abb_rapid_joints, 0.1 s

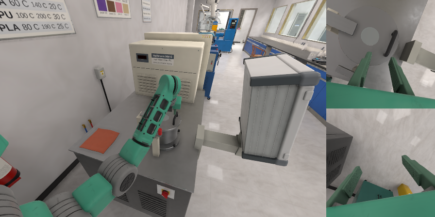R joints -14 -45 94 66 116 153 130, 378 -140 973, 0 0 -100, 0 -100 0, 104. L joints 29 24 46 58 119 134 151, 539 586 1107, 24 35 -90, 82 -58 -1, 43. Torso joints 302. Base. Head 63 35. Camera 240 79 1543, 37 74 -57, 89 -45 0
T_ROB_R: MoveAbsJ [-14.2,-45.0,94.0,65.8,115.6,153.1,129.8], vmax, fine, tool0;
T_ROB_R: g_MoveTo 104.0;
T_ROB_L: MoveAbsJ [28.9,24.1,46.4,58.3,119.0,133.7,151.0], vmax, fine, tool0;
T_ROB_L: g_MoveTo 42.6;
Set_torso [301.8];
Set_base [0.0,0.0,0.0];
Set_head [63.4,34.7];

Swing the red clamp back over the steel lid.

T_ROB_R: MoveAbsJ [-14.2,-45.1,93.9,66.0,115.7,153.0,129.9], vmax, fine, tool0;
T_ROB_L: MoveAbsJ [26.9,11.4,54.2,68.0,108.5,140.4,151.4], vmax, fine, tool0;
Set_base [0.1,0.2,0.0];
